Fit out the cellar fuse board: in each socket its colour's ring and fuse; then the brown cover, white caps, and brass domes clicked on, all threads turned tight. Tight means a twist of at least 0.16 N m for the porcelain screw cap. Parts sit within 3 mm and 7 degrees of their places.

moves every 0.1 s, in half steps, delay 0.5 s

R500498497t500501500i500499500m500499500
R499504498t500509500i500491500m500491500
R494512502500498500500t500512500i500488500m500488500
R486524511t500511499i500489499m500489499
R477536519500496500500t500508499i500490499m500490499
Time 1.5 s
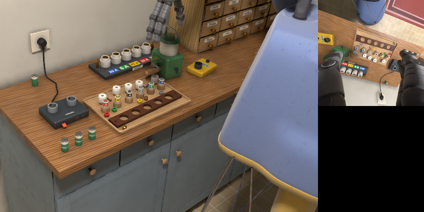C535 R516653593500600500445500416152t500408677i515590678m485590678e584547678

R468550527501494502500t500506500i500489500m500489500
R461564532501492502500t500506500i500488500m500488500e472536520
R455572540501490502500t500506500i500488500m500488500e471540521
R450578543500490500500t500507500i500488500m500488500e467546522
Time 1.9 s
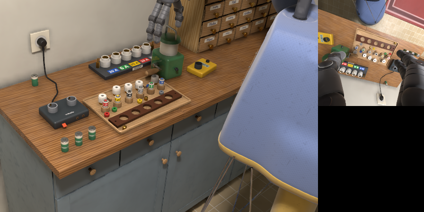C535 R515655594500600500446500416139t500419677i515579679m485579679e583548679

R446582547501490502500t500508500i500488500m500488500
R442586553501490502500t500509500i500488500m500488500
R442586553501488502500t500509500i500488500m500488500
R441586554500488503500t500509500i500488500m500488500e467554519
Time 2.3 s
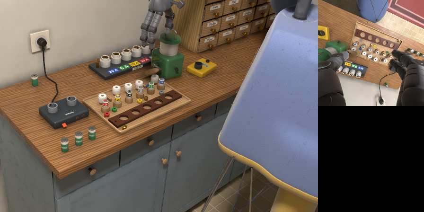C535 R507667600500600500450500414116t500427677i515566678m485566678e578554682

R441584551501488504500t500509500i500488500m500488500
R442582550503488503500t500510500i500488500m500488500
R446578547501490502500t500510500i500488500m500488500
R447572546501490502500t500512500i500488500m500488500e471548508
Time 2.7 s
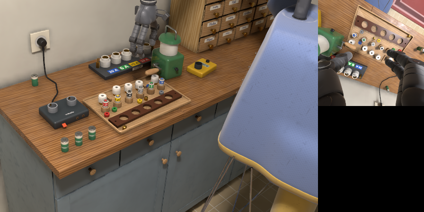C535 R496685611501600500457500410092t500437677i515551678m485551678e570565686

R455564542503492503500t500512500i500488500m500488500e474542506
R461558535503492503500t500512500i500489500m500489500e477540506
R468550527500494503500t500512500i500495500m500495500e479538506
R475546520501494502500t500512500i500496500m500496500
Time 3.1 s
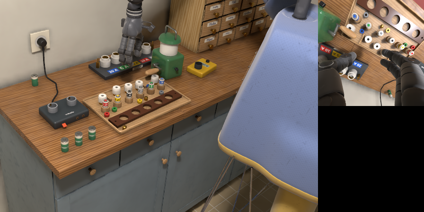C535 R484703622501600500465500406066t500449677i515537678m485537678e562576689

R485536513t500513500
R493528504t500505499i500494499m500494499
R497520500t500517493i500485495m500485495
R500514497t500506498i500496499m500496499
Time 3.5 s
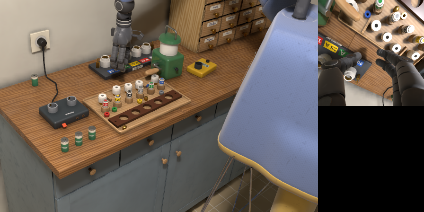C535 R474718631501600500471500404035t500465677i515522678m485522678e555587690

R500508497t500514496i500492497m500492497
R500504497t500494504i500509503m500509503
hold
hold
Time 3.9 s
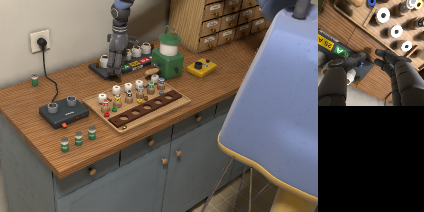C535 R472724633500600500472500404020t500476676i515518678m485518678e553590690

hold
Ri500501500m500501500
hold
hold
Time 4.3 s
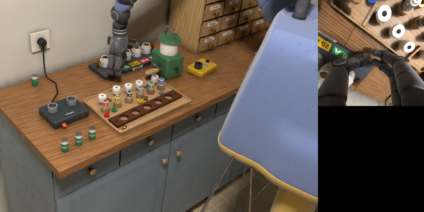C535 R471727633500600500472500404009t500484675i515515677m485515677e552592690

hold
hold
R502496496
R501494494
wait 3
R503504495
R504510492
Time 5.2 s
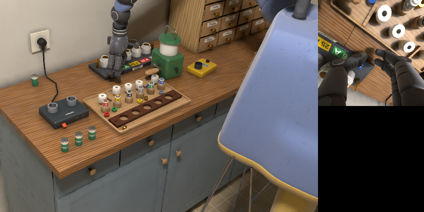C535 R472726633500600500472500404020t500478677i515520678m485520678e552592690

R504518492
R503520495
R502520496e494514502
R502516496e496510501
R503510495
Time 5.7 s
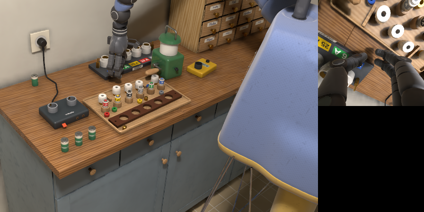C535 R472726633500600500472500404020t500478677i515520678m485520678e552592690

R506506492
R506502492
R505500491
R507498489
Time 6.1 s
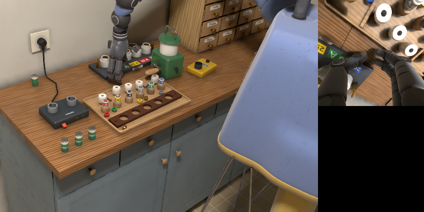C535 R472731632500600500472500404020t500478677i515520678m485520678e550595690

R510498487
R513498484
R518498480i500505502
R521498478
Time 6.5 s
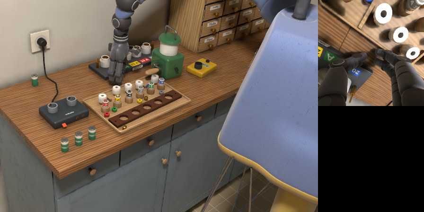C535 R473733631500600500472500404020t500478677i515520678m485520678e550595690

R521500478i500508503
R519500476i500510503
R518500478i500511503
R516500479i500513504
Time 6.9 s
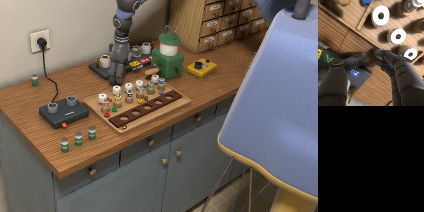C535 R474733630500600500472500404018t500478677i515516677m485520678e550595690

R514500483i500514504e499498498
R513500484i500515504
R510500487i500515504
Ri500516504
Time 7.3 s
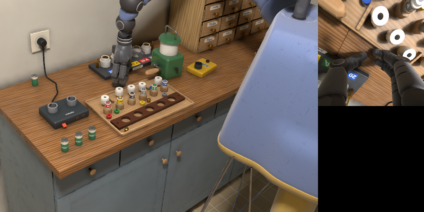C535 R477733626500600500472500404017t500478677i515514676m485520678e550595690

Ri500516504
Ri500517504
Ri500517504
Ri500518504
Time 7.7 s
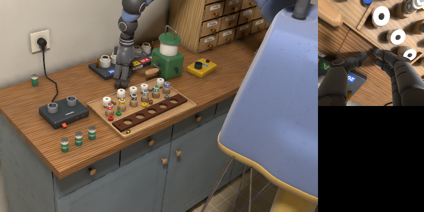C535 R480732624500600500472500404018t500478677i515516677m485520678e550594690

hold
Ri500518504
R501500494i500519504
R497498497
R499494498i500518504
R499486498
R500474497i500512503
R501462494i500507502
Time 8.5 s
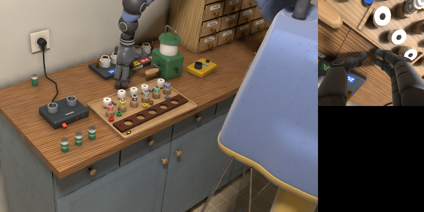C535 R480732624500600500472500404019t500478677i515518677m485520678e550594690

R502442493500498500500i500498500
R501428489500496500500i500488498e518458493
R501442466500484500500i500487497e502462480
R499466436500470500500i500490497e479474465
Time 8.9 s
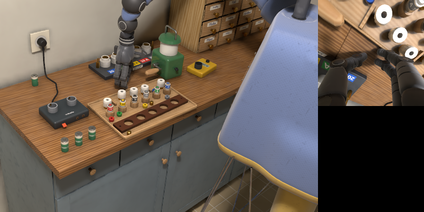C535 R479731624500600500472500404025t500478677i515531680m485520678e551593690

R498488403500452500500i500495498e456484446
R498494380500438500500e443482428
R500498368502428499500e437484417
R499498366500424500500e439486413
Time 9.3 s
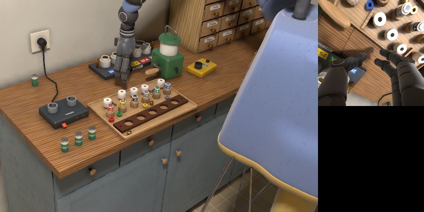C535 R479721623500600500474500404025t500478677i515531681m485520678e553587689

R500498371500430500500e443488415
R500500383500440500500e449492423
R500506412500456500500e461500439
R499514442497472500500e471508462
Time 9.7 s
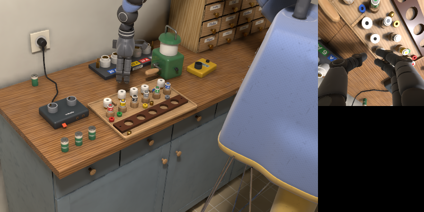C535 R479716606500600500505500400021t500478677i515521678m485520678e546581678

R500526472497488500500
R500532490
R500532497
R502526499500500500500
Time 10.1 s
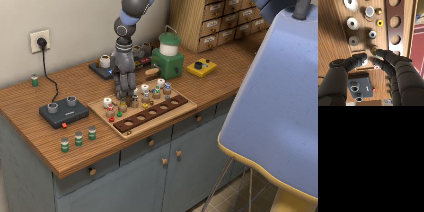C535 R479717577500600501556501417020t500478677i515521678m485520678e532578656

R502516499
R500506497
hold
hold
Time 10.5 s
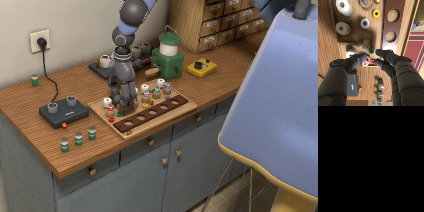C535 R479721572500600500563500423020t500478677i515521678m485520678e529580653

hold
hold
hold
hold
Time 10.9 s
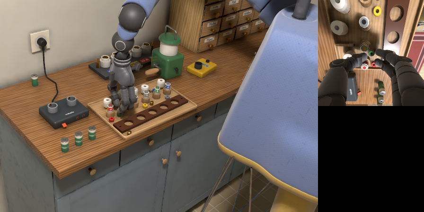C535 R479726572500600500563500423020t500478677i515521678m485520678e527583653

hold
R500502497
R500506497
R502508496
R502508496
R501508494
R501508494
R500508497
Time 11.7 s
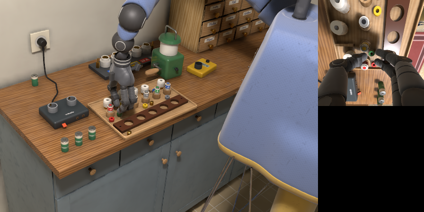C535 R479726572500600500563500423020t500478677i515521678m485520678e527584653

R500508497
R500508497
R500508497
R500508497
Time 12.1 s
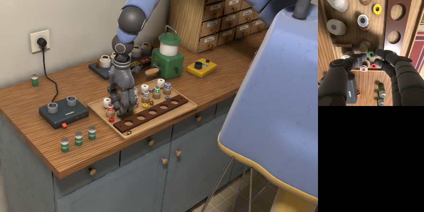C535 R479728571500600500563500423020t500478677i515521678m485520678e526585653

R500508497
R502508499
R502506499
R502506496
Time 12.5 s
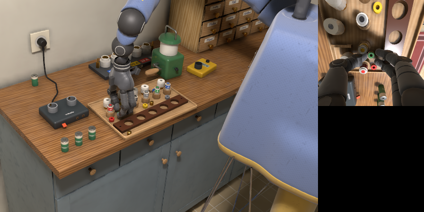C535 R479730571500600500563500423020t500478677i515521678m485520678e525587653

R502506496
R500498497
hold
hold
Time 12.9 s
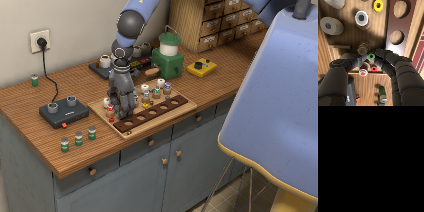C535 R479732572500600500563500423020t500478677i515521678m485520678e524588653

hold
hold
hold
Rt500506500i500495500m500495500
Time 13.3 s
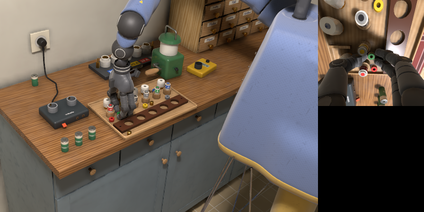C535 R479732572500600500563500423021t500478677i515521678m485520678e524588653

R500500500
R498500501t500506500i500495500m500495500
R498500501t500506500i500495500m500495500
R500500500t500501500i500499500m500495500
Rm500494500
Rt500500499i500500499m500494499
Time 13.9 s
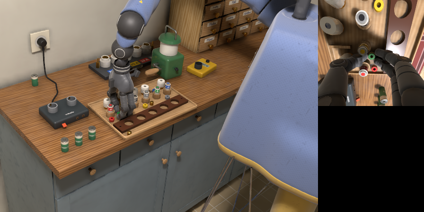C535 R479732572500600500563500423016t500480677i515519678m485518678e524589653

Rm500493499
Rt500505498i500497499m500497498
R500500500
hold
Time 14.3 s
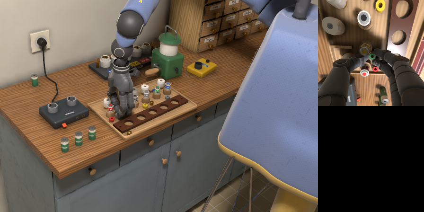C535 R478732572500600500563500423010t500483677i515516679m485514679e524588653

Rt500504499m500497499
hold
hold
R500484497
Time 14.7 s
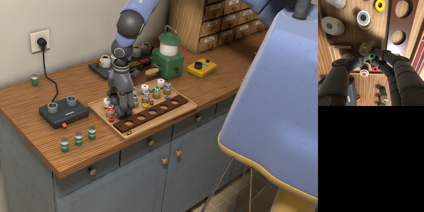C535 R478732572500600500563500423009t500483677i515516678m485512679e524589653

R500464497
R500436497
R502416499e532448505
R500422513500496500500e534450511
R497444528500490500500e534464519
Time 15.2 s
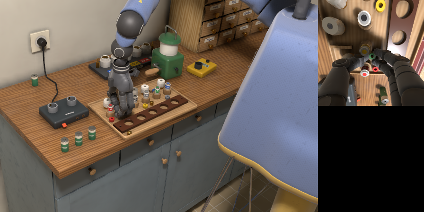C535 R478732572500600500563500423009t500483677i515516678m485513678e524589653

R492474563500484500500e535482536
R486490594500476500500
R484498616500464500500
R485498626502456499500
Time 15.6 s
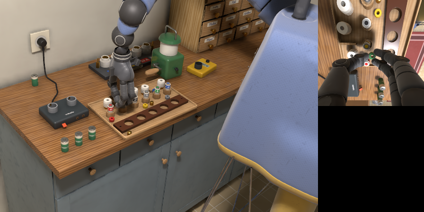C535 R478719573500600500563500423009t500483677i515516678m485513678e529581654

R486496628503448500500e551484549
R485496626501444502500e550482542
R485496626501442502500e546486540
R483498628501442502500e542490535
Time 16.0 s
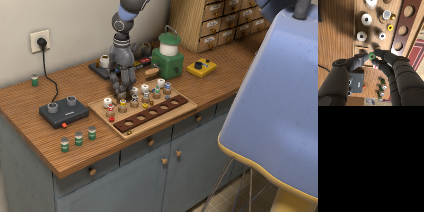C535 R475714591500600499577500436009t500483677i515516678m485513678e540575665

R483498628501440502500e539514551
R484498629503442500500e535532559
R486496631503448500500e535544565
R485496626503454500500e532548561
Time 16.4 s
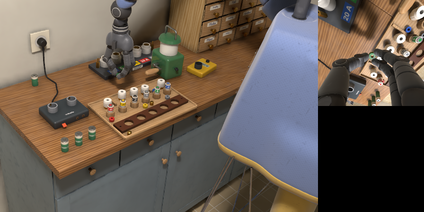C535 R472714619500600499595500470009t500483677i515516678m485513678e551572675

R486498612501464502500e525546552
R490502591501474502500e517542540
R493502558503484500500e508538529
R496504529503490500500e501534520
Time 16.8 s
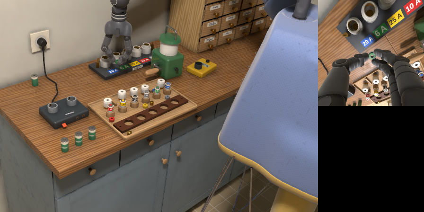C535 R469714643500600500600500506009t500483677i515516678m485513678e557574683

R496502508
hold
hold
hold
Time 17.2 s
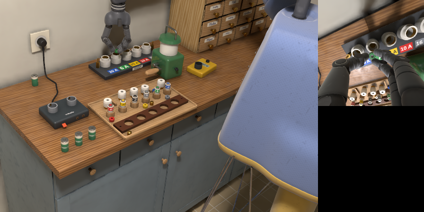C535 R466715666500600499596500530009t500483677i515516678m485513678e564582694

hold
hold
hold
R500502497
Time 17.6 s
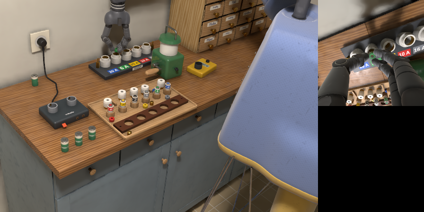C535 R466715668500600500595500532009t500483677i515516678m485513678e564586697

R500508497
R500512497
R500510497
R500506497
R500502497
hold
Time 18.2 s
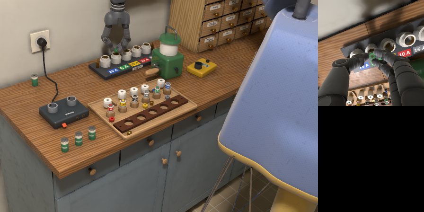C535 R466716668500600500595500532009t500483677i515516678m485513678e564586697

hold
hold
Rt500502499i500498499m500499499
Rt500501500i500499500m500499500
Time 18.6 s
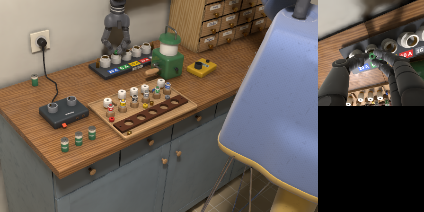C535 R466719668500600500595500532009t500483677i515516678m485513678e563588697

Rt500498500i500502500m500502500
Rt500497500i500503500m500503500
Rt500496500i500505500m500504500
Rt500491500i500510500m500512500
Rt500484500i500517500m500519500
Rt500482499i500518500m500520499
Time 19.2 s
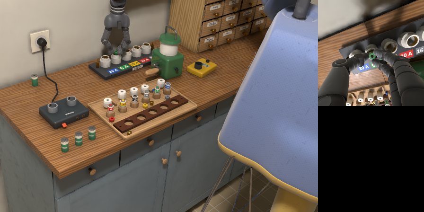C535 R466719668500600500595500532010t500483677i515516678m485513679e563588697

Ri500512500
Rm500507500
Rt500498500
hold
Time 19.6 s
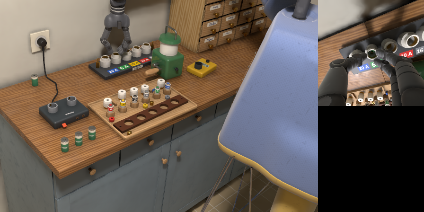C535 R466719668500600500595500532031t500473677i515527678m485525679e563588697

R502490496500498500500
R504480492500496500500
R510476474500482500500
R521484449500462500500
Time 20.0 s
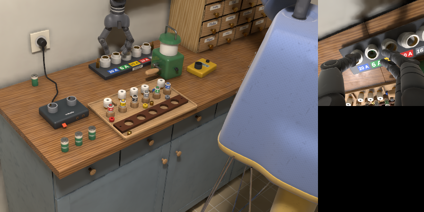C535 R466719668500600500595500532056t500460676i515538678m485538678e563588697

R534494418500438500500
R545498394502416499500e491466474
R550498379502404499500e486458465
R554498373500398500500e483460460
R555498372500398500500
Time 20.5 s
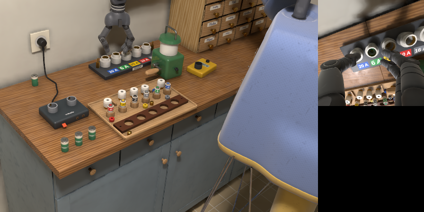C535 R466716667500600500593500537056t500460677i515539678m485538678e564586697

R555498375499398498500
R554498373499398498500
R554500373499398498500e468470446
R552500377499402498500e466470440
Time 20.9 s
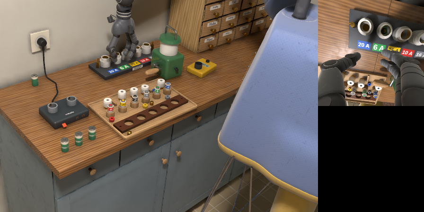C535 R475715647500600501559500581056t500460677i515539678m485538678e563578691

R548500385499408498500e466474440
R539508406499426498500
R526518437499450498500
R513526466497474500500
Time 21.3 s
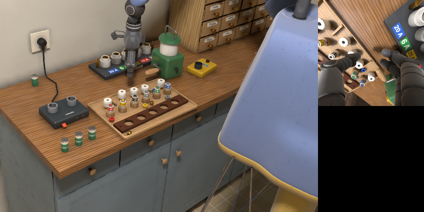C535 R488715617500600501479499598056t500460677i515539678m485538678e556568677

R505526488497490500500
R502520496
R500512497500500500500
hold
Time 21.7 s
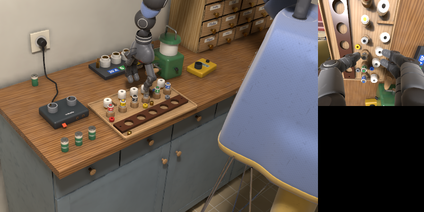C535 R496716598500600501430499572056t500460677i515539678m485538678e551564667

R500500497
hold
R500498497
hold
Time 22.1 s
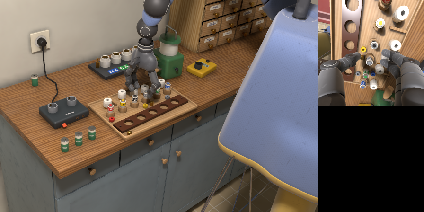C535 R498722594500600500422500563056t500460677i515539678m485538678e546567666

hold
R502502496508500509500
R505508493515500519500
R510514490526500528500e468476426
R511516488531502534500e453474396
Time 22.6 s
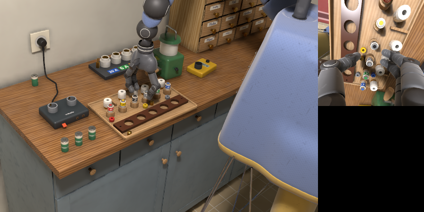C535 R498722594500600500422500563056t500460677i515539678m485538678e546568666

R511514488528500534500e451482390
R510512490522500526500
R506508495513500515500
R504504499
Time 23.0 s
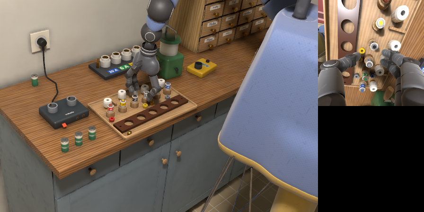C535 R499724593488599509423485562056t500460677i515539678m485538678e543565657

R498500501
R496500501
R493498501
R490498500
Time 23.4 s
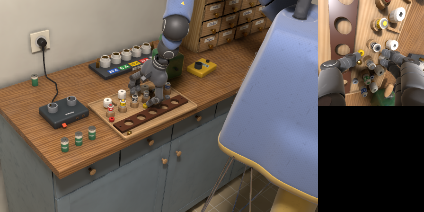C535 R500727592471593524428463558056t500460677i515539678m485538678e535562641

R488498502
R488498502
R491498502
R493498501
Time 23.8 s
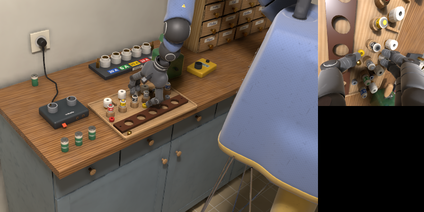C535 R499727593470592524428461558056t500460677i515539678m485538678e534562638

hold
R497494497500500500500
R497484497495500494500
R496476501489500486500
